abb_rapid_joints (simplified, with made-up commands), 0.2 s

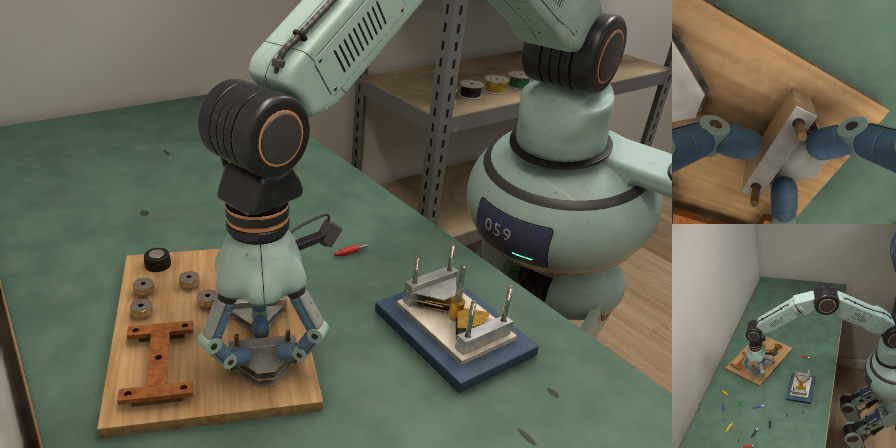R joints -4 43 70 2 56 -56, 600 48 36, 2 4 -100, 53 85 5, 32, tips 0 -24 133, 21 12 133, -21 12 132. Torso joints 223. Base. Camera 890 457 497, -59 -62 -52, -74 67 3
MoveAbsJ [-3.5,42.8,70.3,2.0,55.7,-55.8], v10, fine, tool0;
g_MoveTo 32.3;
Set_thumb [0.0,-24.4,132.6];
Set_index [20.8,12.2,132.7];
Set_middle [-20.6,12.1,132.5];
Set_torso [223.3];
Set_base [0.0,0.0,0.0];

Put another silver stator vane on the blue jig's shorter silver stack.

MoveAbsJ [-3.5,42.8,70.4,2.0,55.6,-55.9], v10, fine, tool0;
g_MoveTo 26.6;
Set_thumb [0.0,-19.4,132.6];
Set_index [16.8,9.2,132.7];
Set_middle [-16.6,9.1,132.5];
Set_base [-0.1,0.2,0.0];
